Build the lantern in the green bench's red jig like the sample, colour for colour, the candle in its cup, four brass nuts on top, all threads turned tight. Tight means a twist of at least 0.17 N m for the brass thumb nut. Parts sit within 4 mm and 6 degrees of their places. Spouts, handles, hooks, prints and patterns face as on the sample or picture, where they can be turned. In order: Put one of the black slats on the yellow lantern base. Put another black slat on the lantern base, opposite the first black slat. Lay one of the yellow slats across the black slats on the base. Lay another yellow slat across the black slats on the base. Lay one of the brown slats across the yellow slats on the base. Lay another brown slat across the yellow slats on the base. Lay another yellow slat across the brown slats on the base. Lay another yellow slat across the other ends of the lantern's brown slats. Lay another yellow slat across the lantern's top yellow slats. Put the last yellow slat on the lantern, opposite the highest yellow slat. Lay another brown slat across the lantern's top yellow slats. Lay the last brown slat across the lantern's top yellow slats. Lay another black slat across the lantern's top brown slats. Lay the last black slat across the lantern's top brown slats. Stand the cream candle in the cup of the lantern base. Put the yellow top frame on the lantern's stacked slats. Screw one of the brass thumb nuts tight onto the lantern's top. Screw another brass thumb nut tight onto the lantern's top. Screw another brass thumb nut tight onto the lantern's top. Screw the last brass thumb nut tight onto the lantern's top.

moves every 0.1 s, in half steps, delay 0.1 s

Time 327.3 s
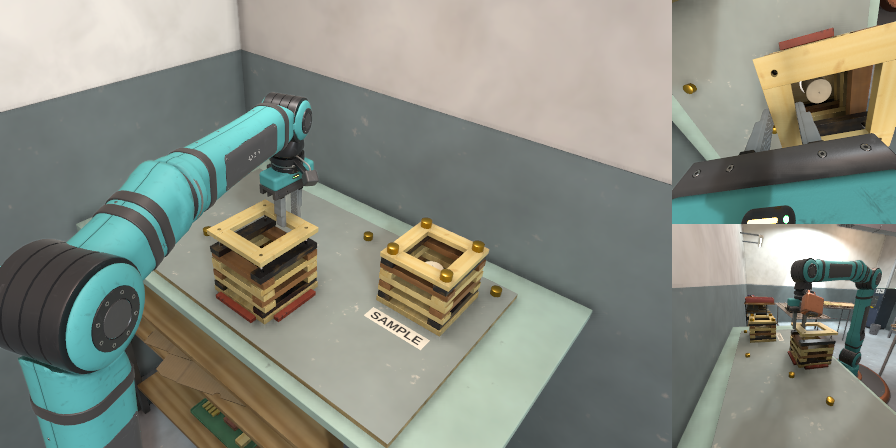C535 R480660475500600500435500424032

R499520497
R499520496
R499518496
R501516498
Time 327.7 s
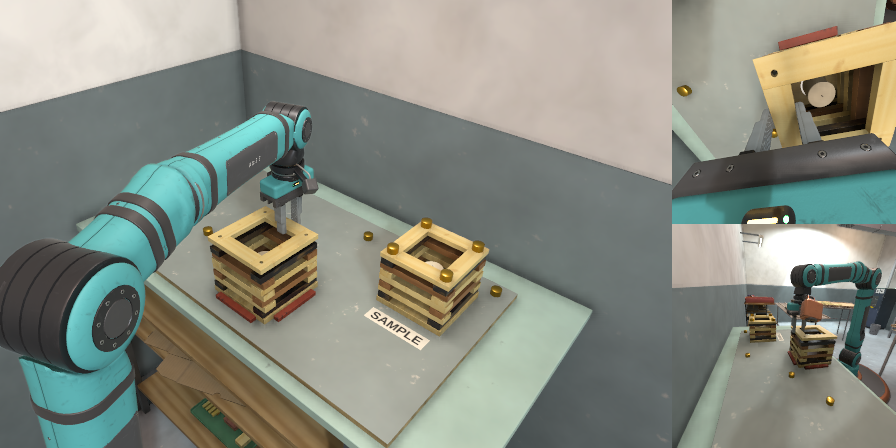C535 R480664475500600500435500424032

R501508498
hold
hold
R499500497500500500513
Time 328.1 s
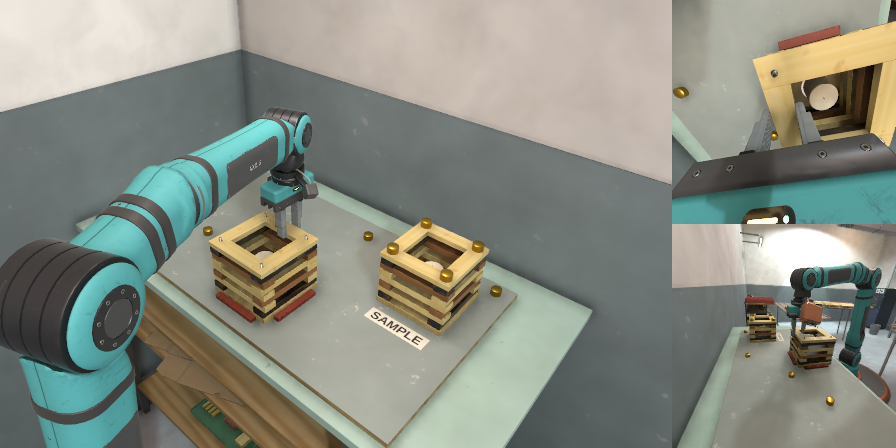C535 R480666475500600500435500424032

hold
hold
hold
R501488498
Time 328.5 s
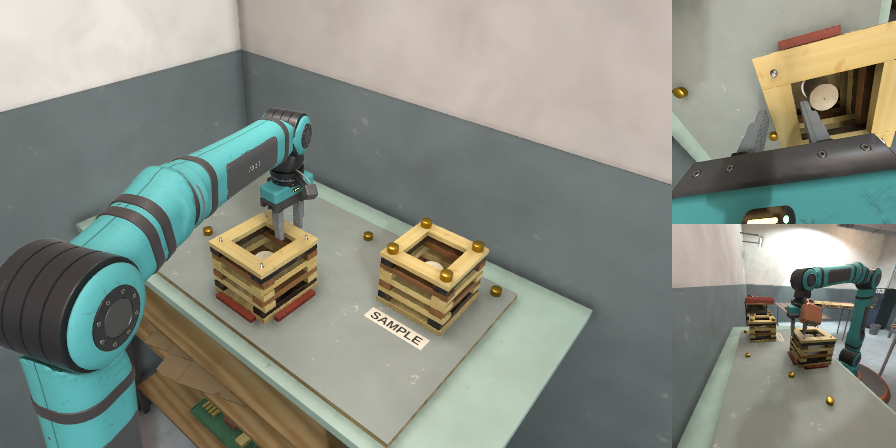C535 R480666475500600500435500424045

R501474498
R496456505500494500500
R488444521500484500500
R480446539500472500494
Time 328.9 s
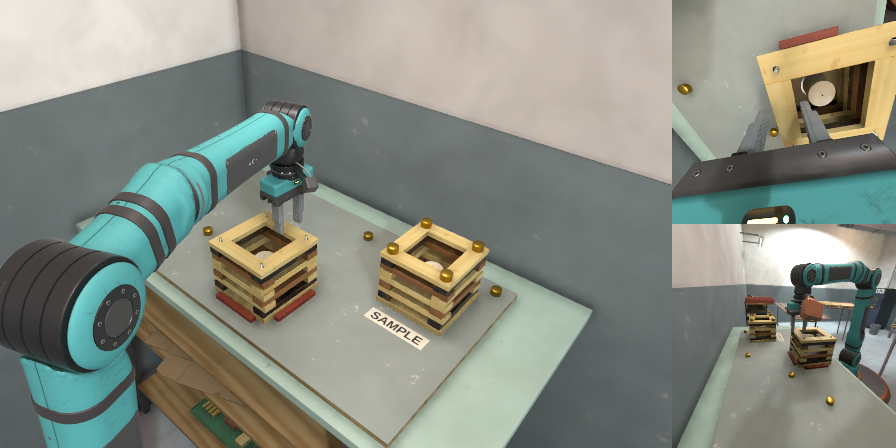C535 R479660477500600500438500422045

R474460555500462500500
R470476561500458500500
R469486563500456500500
R469492563499456502500
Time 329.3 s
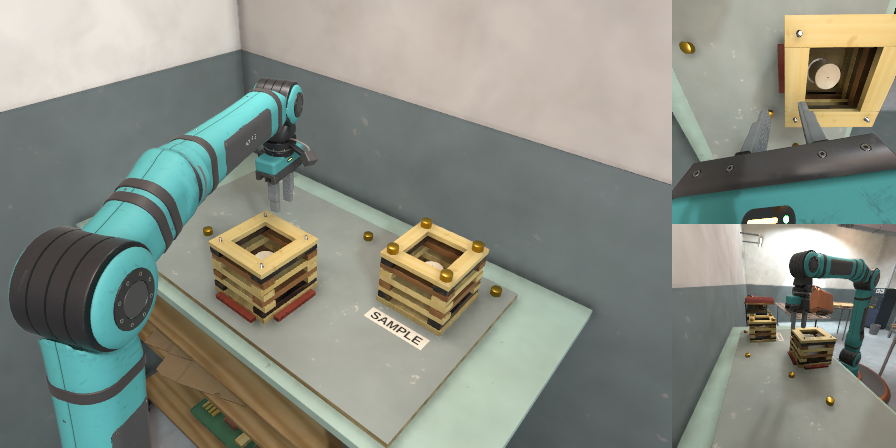C535 R475655486500600500456500410039

R469498563499456502500
R471510564500456500500
R470524561500456500500
R471548558502460501500
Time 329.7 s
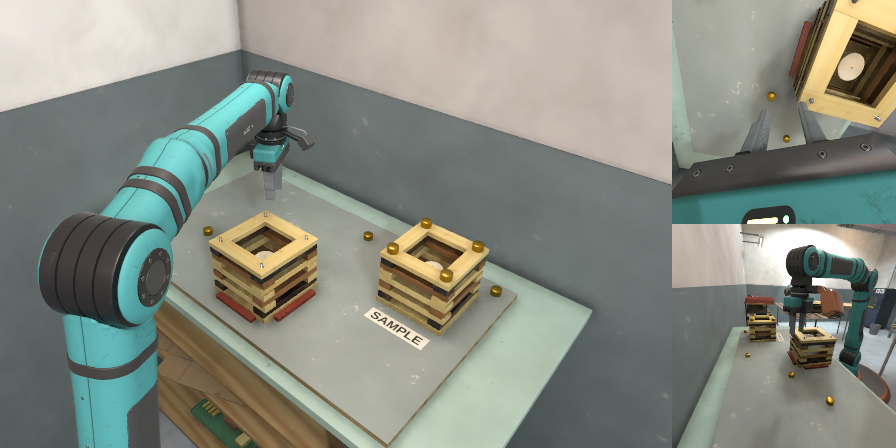C535 R469656499500600499483499401039

R475576553502464501500
R480596539502472501500
R487600525500482500500
R493586513500490500500
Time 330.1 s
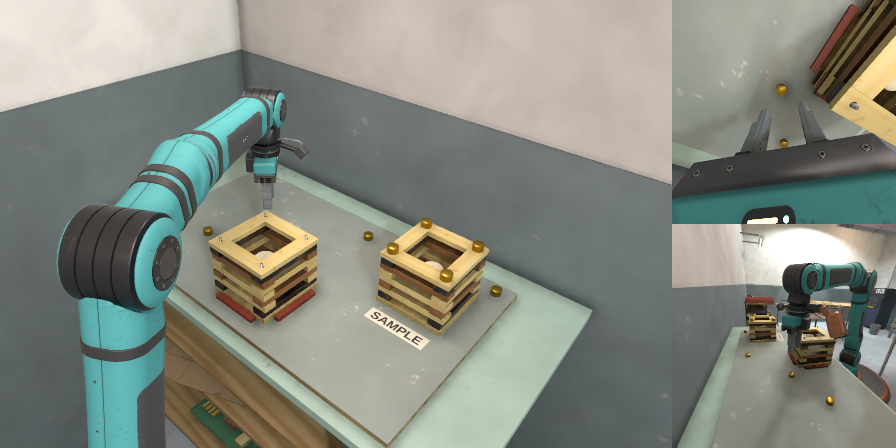C535 R465670508500600500505500400039

R497566503
R498546499
R499526497
R499512497
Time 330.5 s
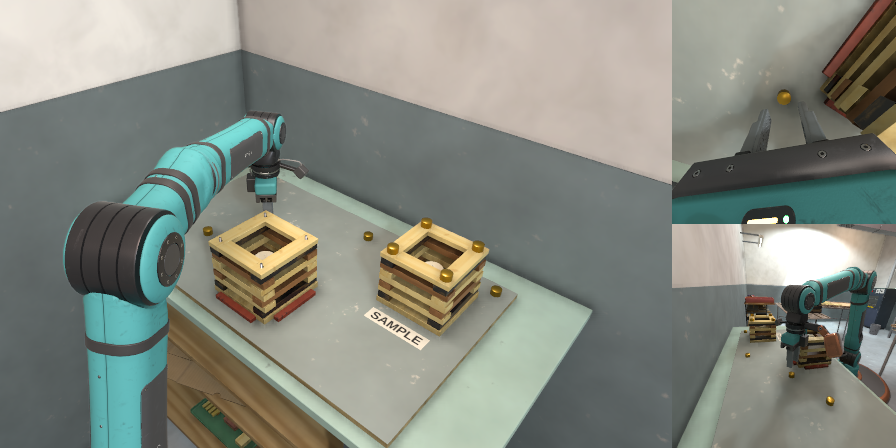C535 R464682509500600500508500400039

hold
R501498498
hold
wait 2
R501514496
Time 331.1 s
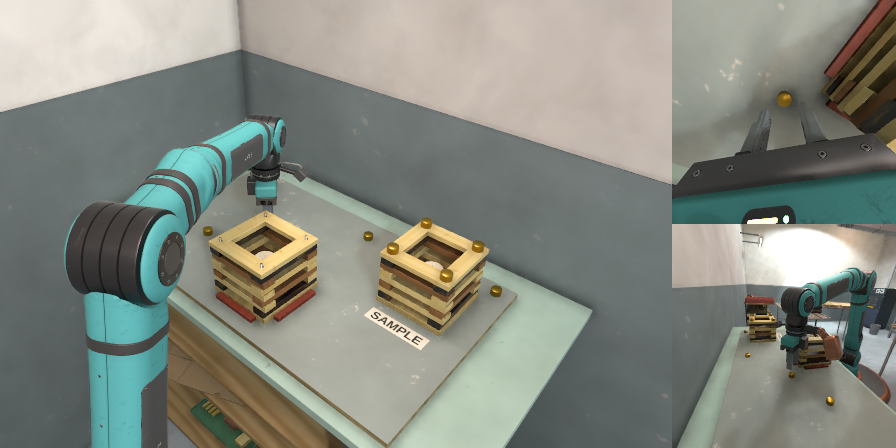C535 R464684509500600500508500400039

R501532496
R501550498
R501554498
R501546498
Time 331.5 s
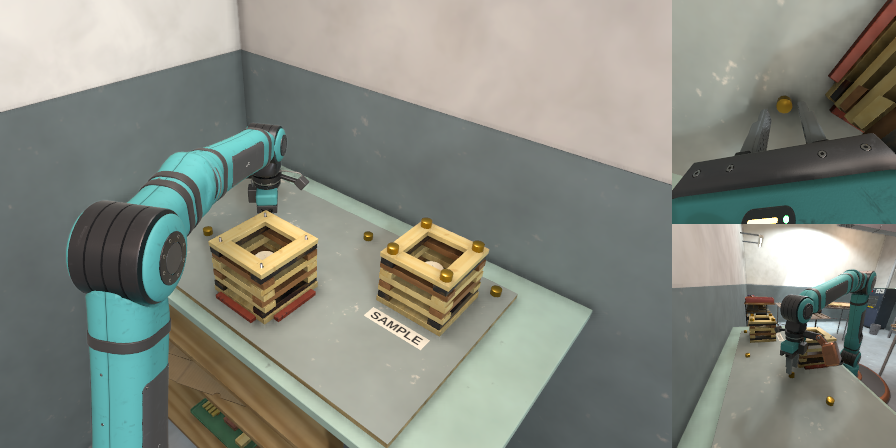C535 R465690509500600499508499400039

R499530496
R499514497
hold
hold
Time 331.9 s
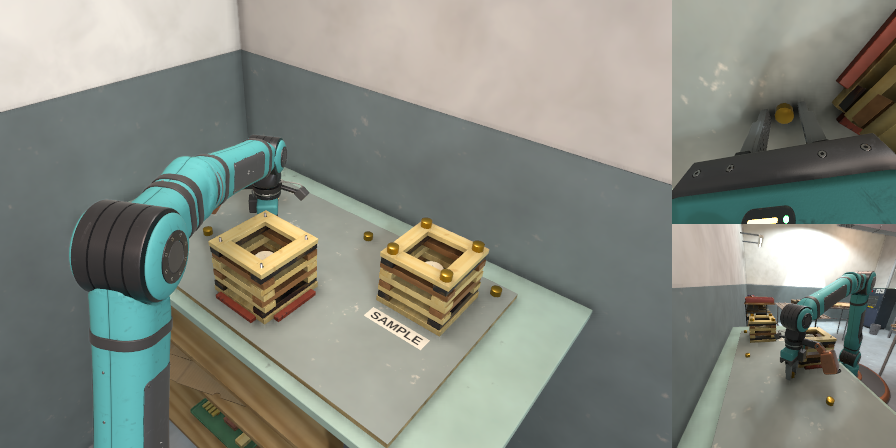C535 R465696509500600500508500400039

R501498498500500500461
hold
hold
hold
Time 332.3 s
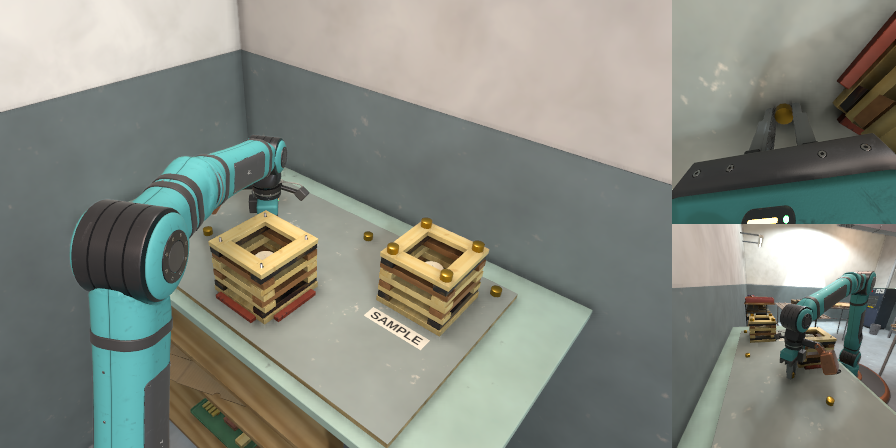C535 R465696509500600499508500400023

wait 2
R499482496
R499464496
R499432497
R501408498
R501390492500496500500
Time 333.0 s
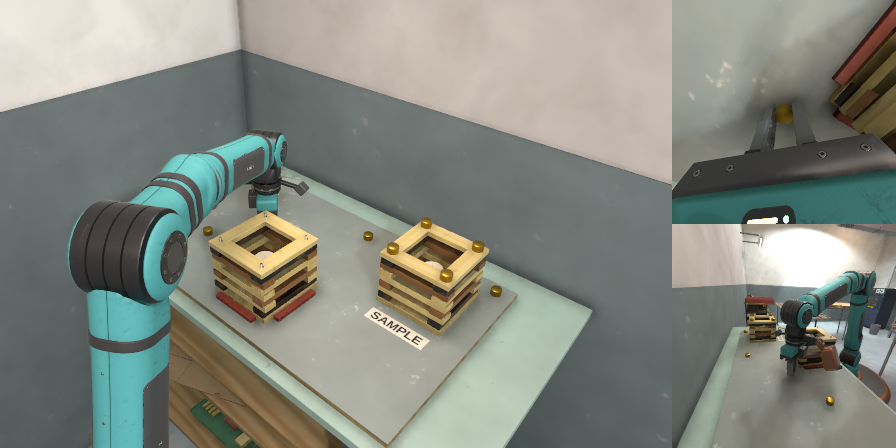C535 R465691509500600500508500400023

R502382484500492500500
R502382471500484500500
R501388460500476500500
R502402446500468500500
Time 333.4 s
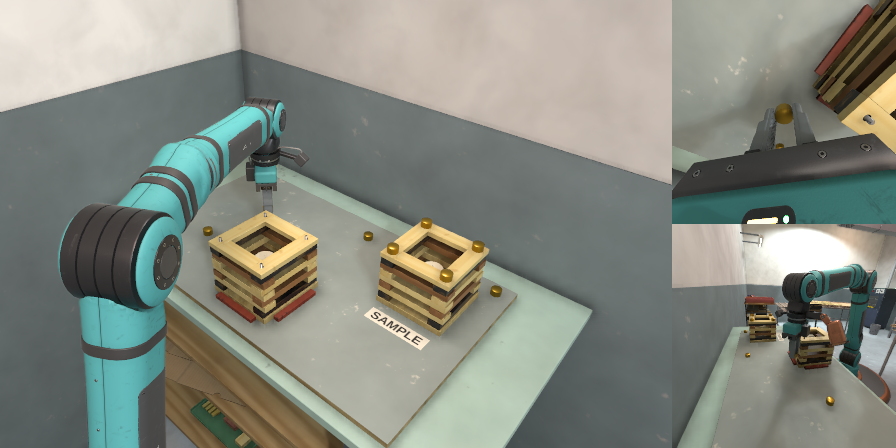C535 R465671507500600500513500401023

R503420437500462500500
R506438436500462500500
R505450438500462500500
R502462446500468500500
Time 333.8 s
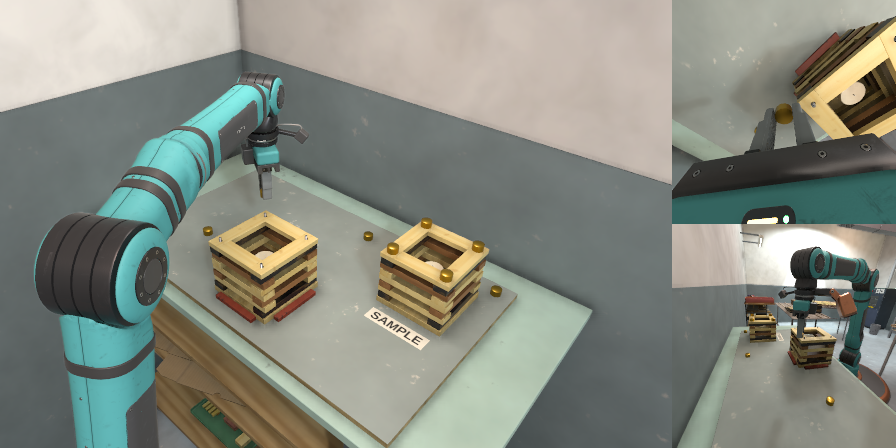C535 R465656497500600500534500406023

R501470454500472500500
R502482465500480500500
R501492473498484499500
R502500484
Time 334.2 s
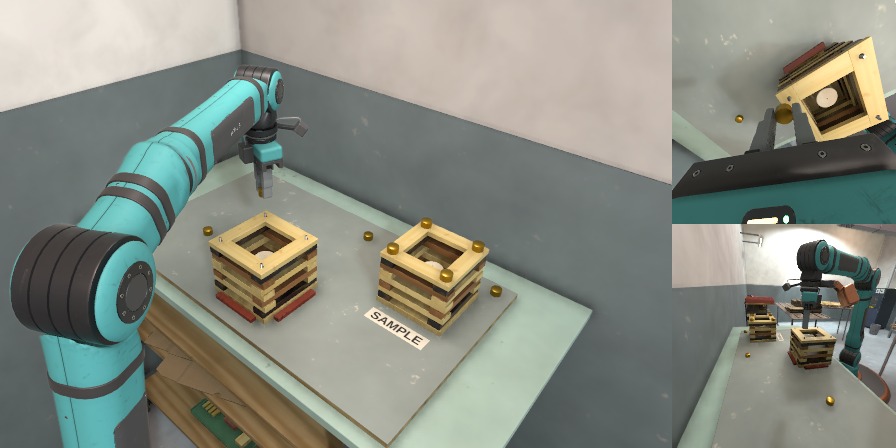C535 R466650488500600500552500415023

R499502491
hold
R499500497
hold
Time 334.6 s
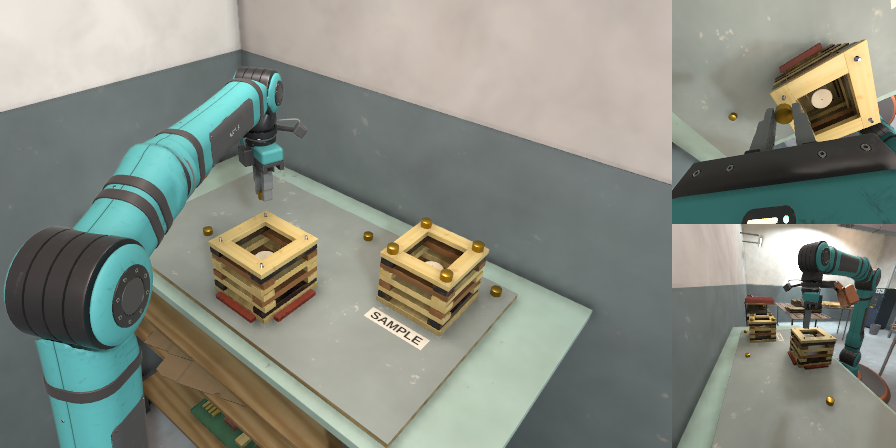C535 R466651487500600499554499416023

hold
hold
R501508498
R503520499502500501500
R503536499
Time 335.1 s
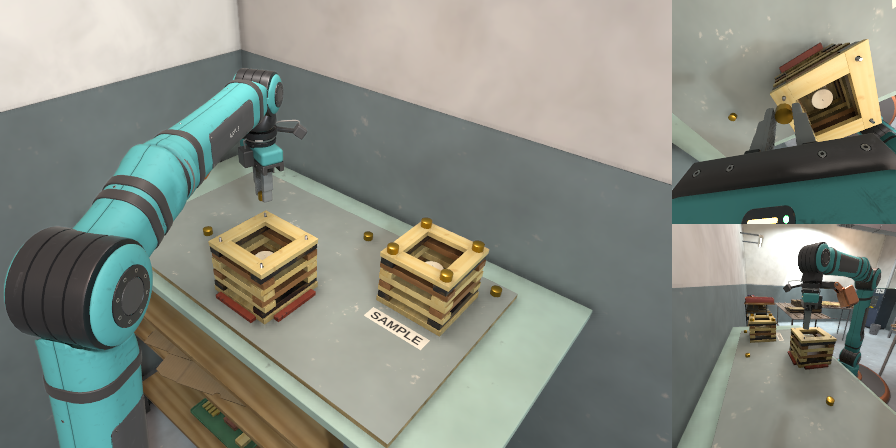C535 R466653487500600499554500416023

R501542498
R499536496
R499524497
R501514496
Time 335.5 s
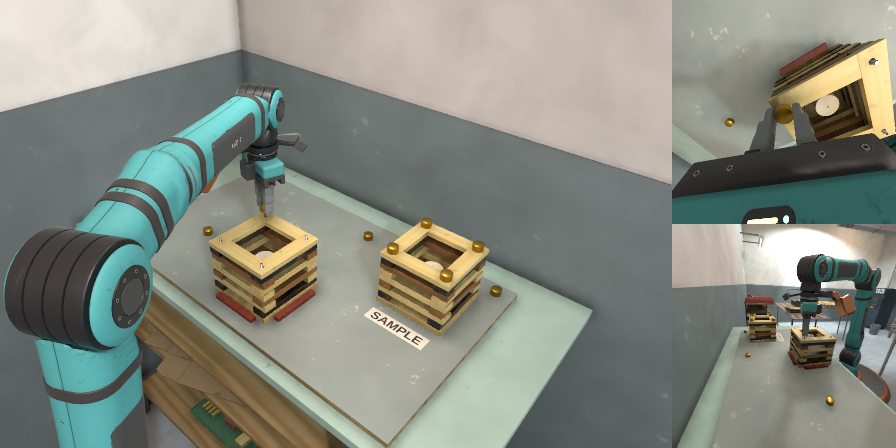C535 R466659487500600500554500416023

R501512498
R501510498
R501508498
R501504498
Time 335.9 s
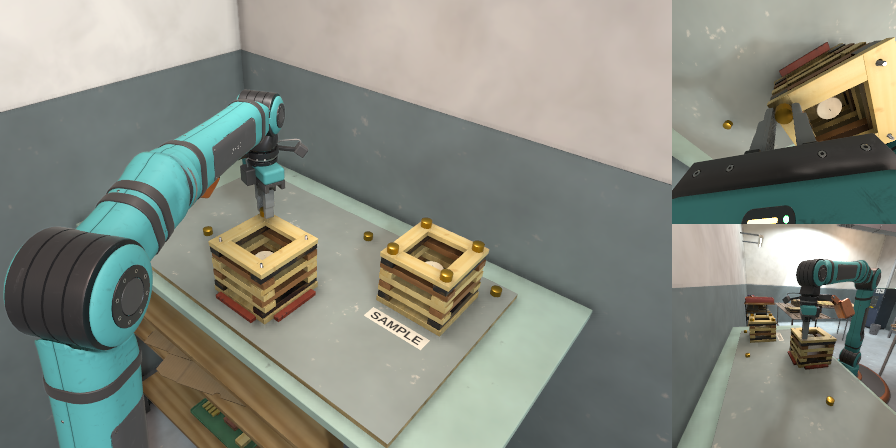C535 R466662487500600500554500416023

hold
R499500497
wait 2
R499500497500534500500
R499500497500570500500
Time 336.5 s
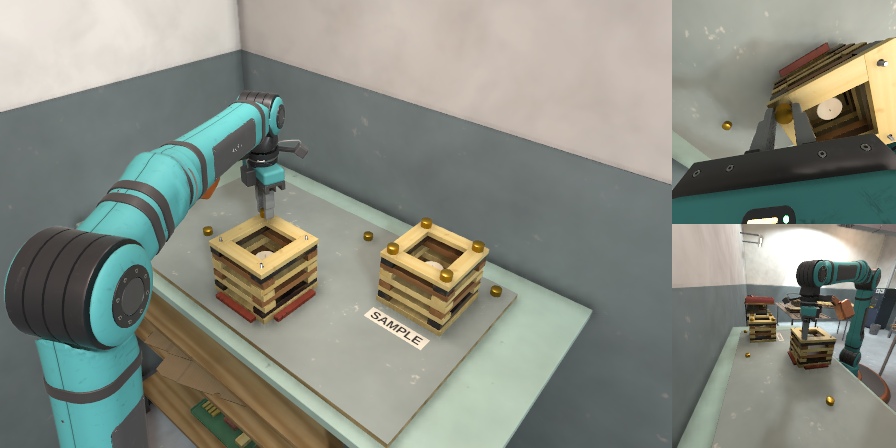C535 R466662487500600500554500416023

R499500497502602501500
R499500497502618501500
R499500497502626501500
R499500497500628500500
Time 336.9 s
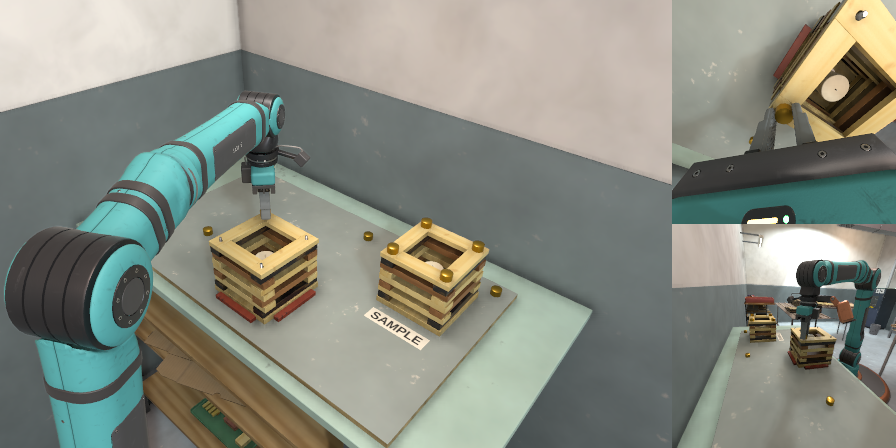C535 R466662487500600500503500400023

R499500497500628500500
R499500497501628498500
R499500497501628498500
R501500498501628498500
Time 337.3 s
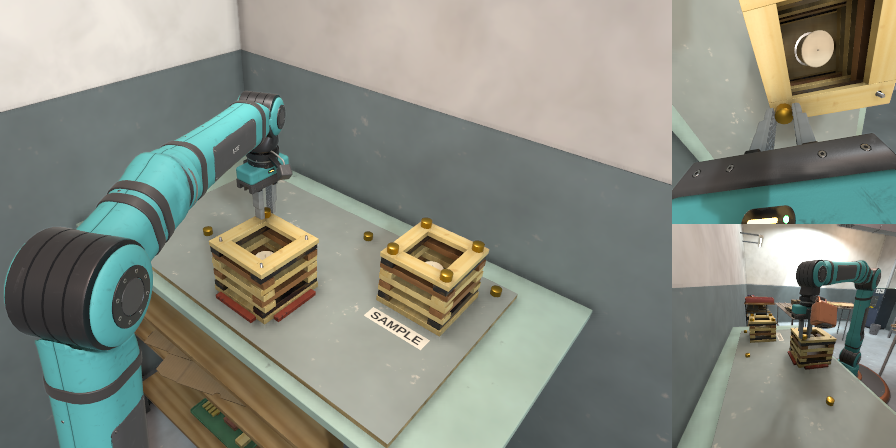C535 R466662487500600500423500437023

R501500498501630498500
R501500498501630498500
R501500498501628498500
R501500498501628498500
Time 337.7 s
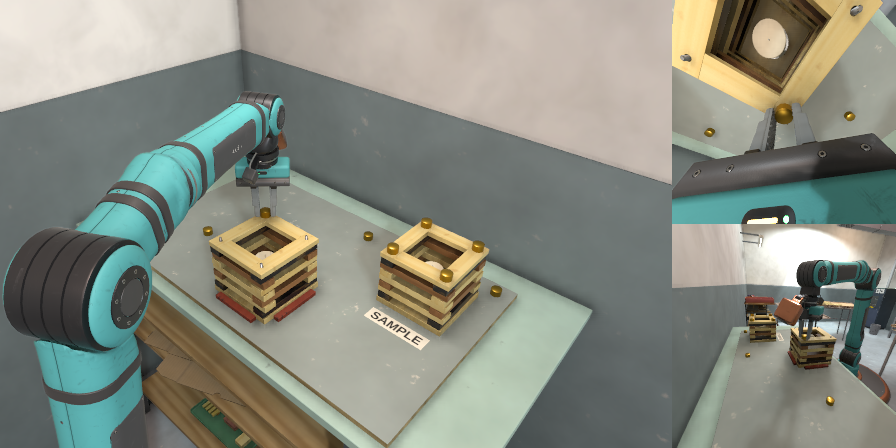C535 R466663487500600500400500503023

R501500498500628500500
R501500498498630499500
R501500498498628499500
R501500498498628499500
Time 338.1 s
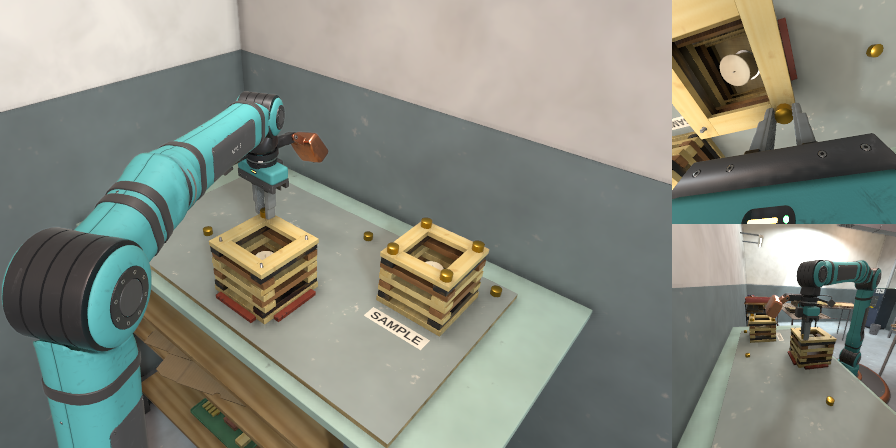C535 R466663487500600501441499581023

R501500498498628499500
R501498498498630499500
R501498498498630499500
R501498498498628499500
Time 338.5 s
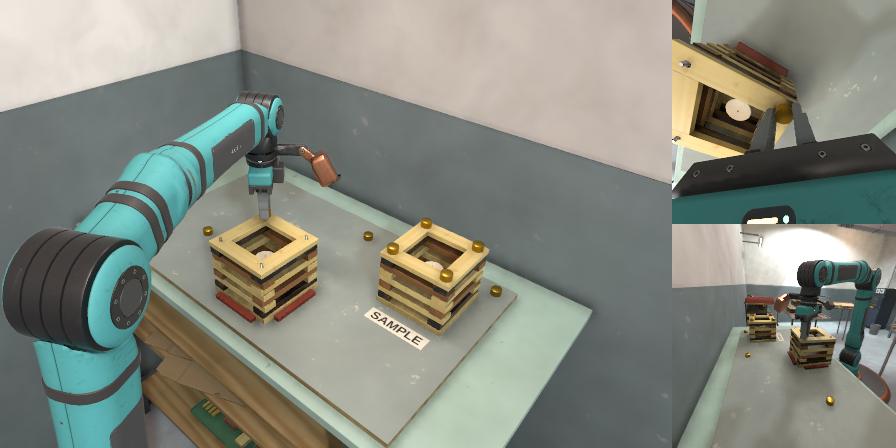C535 R466663487500600501508499600023

R501498498500628500500
R501498498500628500500
R501498498499628502500
R501498496499624502500
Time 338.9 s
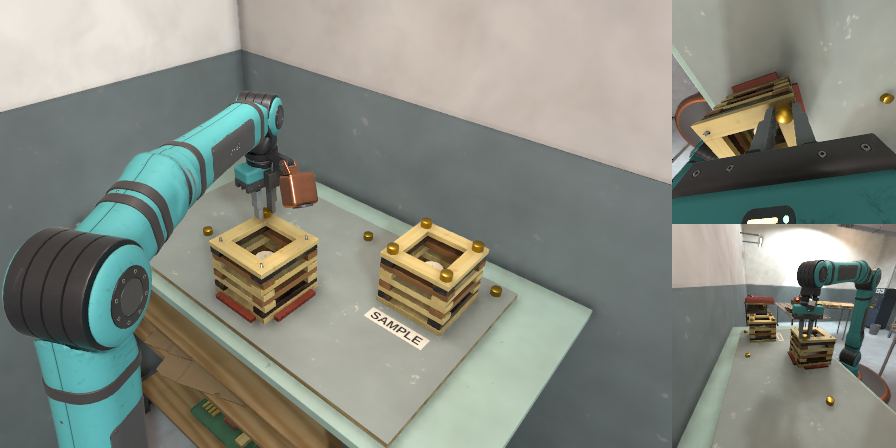C535 R466663487500600500578499562023

R501498496499596502500
R501498496499562502510
R501498496499528502500
hold
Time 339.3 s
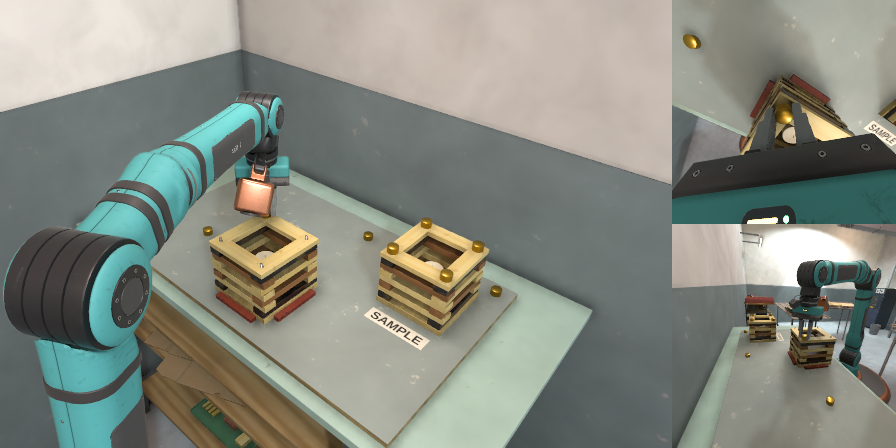C535 R466663487500600500600500504025

R499498497500502500500
hold
hold
hold
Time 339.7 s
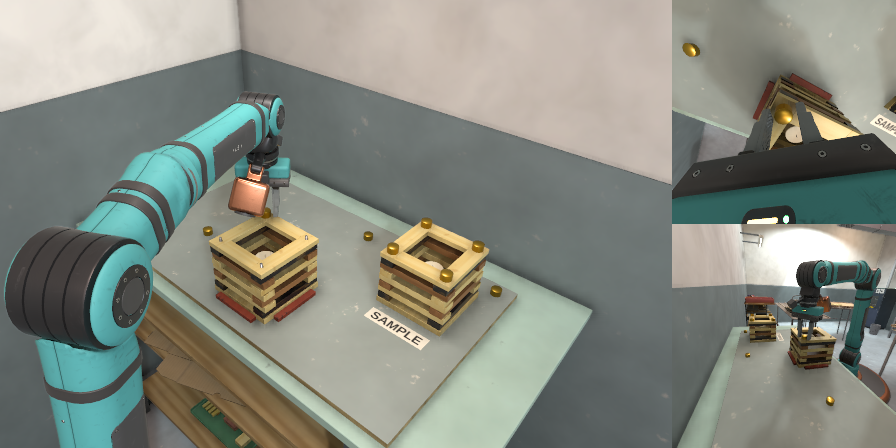C535 R466663487500600500600500500033

R501498498500466500500
R501498498500432500500
R501498498500400500500
R499496496500384500500
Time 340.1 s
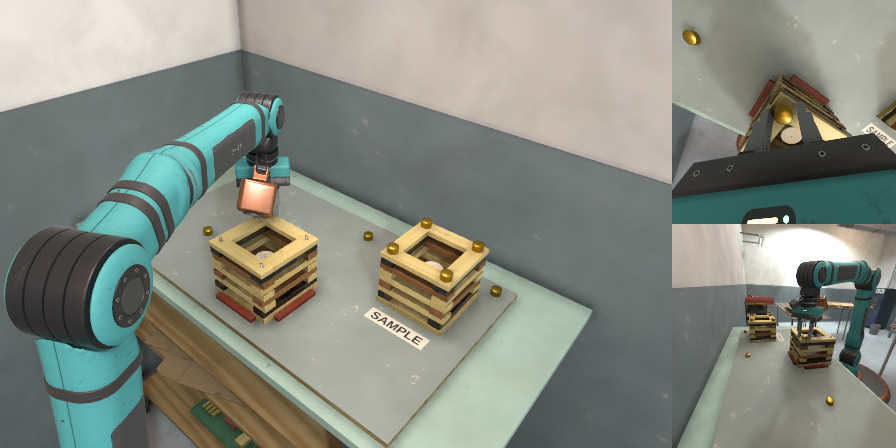C535 R466663487500600500598500518033

R499496496500376500500
R499496497500374500500
R499498497500374500500
R501498498502374501500
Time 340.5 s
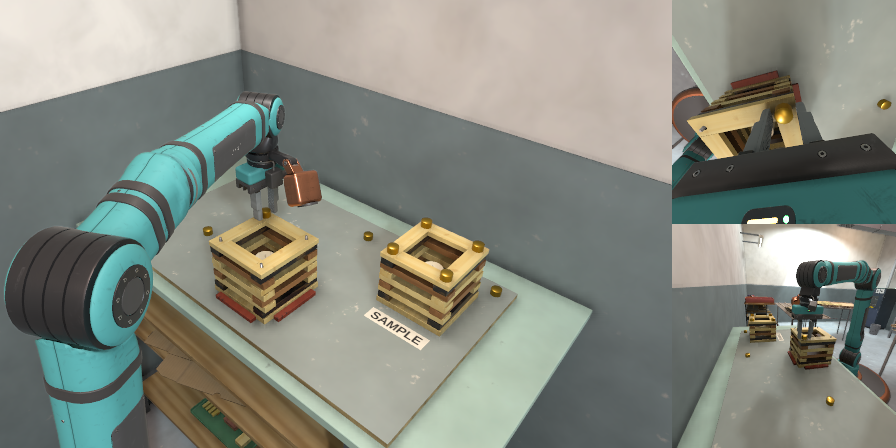C535 R466663487500600499559500581033

R501496496502374501500
R501496496502374501500
R499496497500374500500
R499498497500376500500
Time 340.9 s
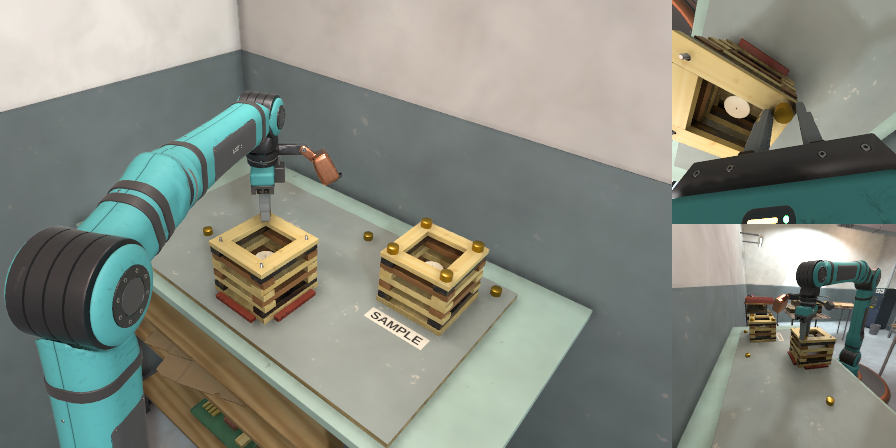C535 R466663487500600500482500598033

R499498497502376501500
R499498496502374501500
R501496496502374501500
R501496498502374501500
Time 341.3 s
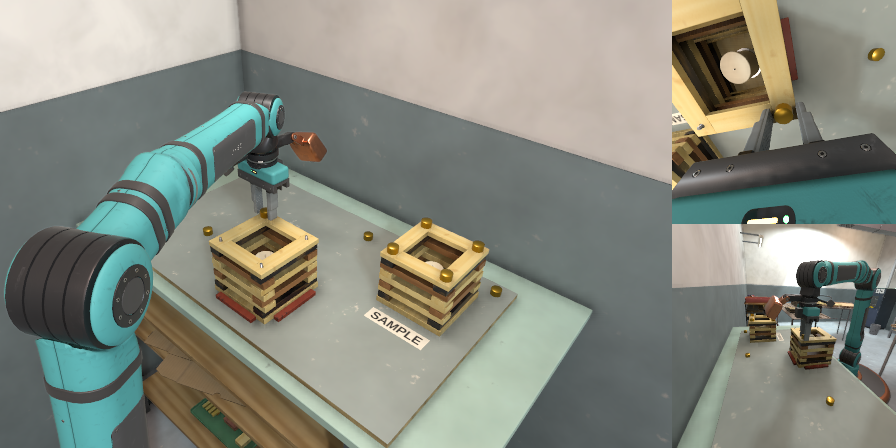C535 R466663487500600500417500556033

R501498498502374501500
R499498497500374500500
R499498496500374500500
R501496498500376500500
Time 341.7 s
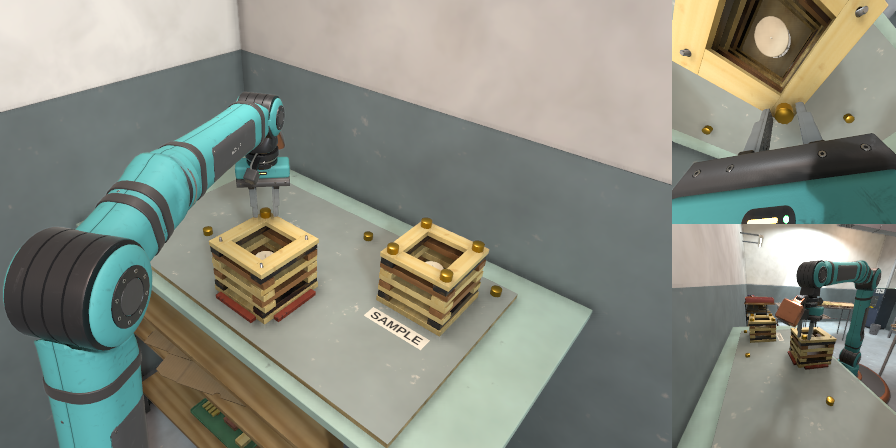C535 R466663487500600500402500479033

R501496498499376502500
R501496498499374502500
R499498497499374502500
R499498496500374500500
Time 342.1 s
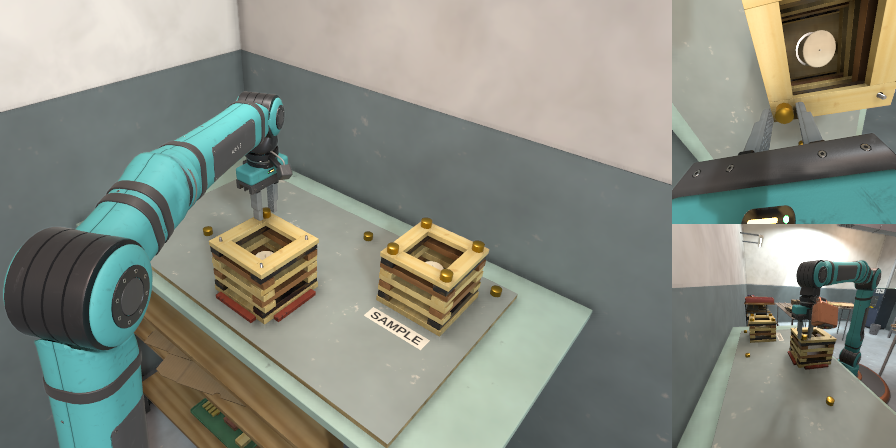C535 R466663487500600500447500415033

R499498496500374500500
R501496498500374500500
R501496498500374500500
R501498498500376500500
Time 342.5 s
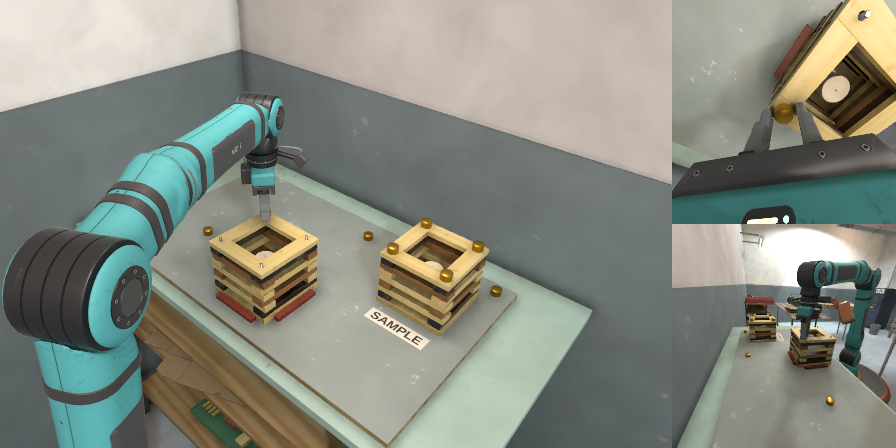C535 R466663487500600500524500403033

R499498496498386499500
R499498497498402499500
R499496497498438499500
R501496498500472500500
